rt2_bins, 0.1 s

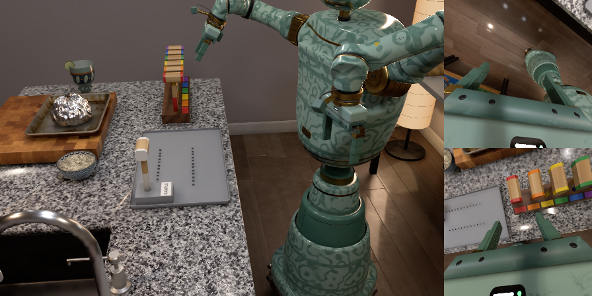R 419 -356 278, 48 -14 -87, -27 -96 0, 70. L 297 402 273, 0 0 -100, 0 -100 0, 110. Base. Camera 869 1189 837, -28 -81 -52, -94 34 -2

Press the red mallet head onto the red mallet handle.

1 128 128 128 128 128 128 94 128 128 128 128 128 128 0 128 128 128
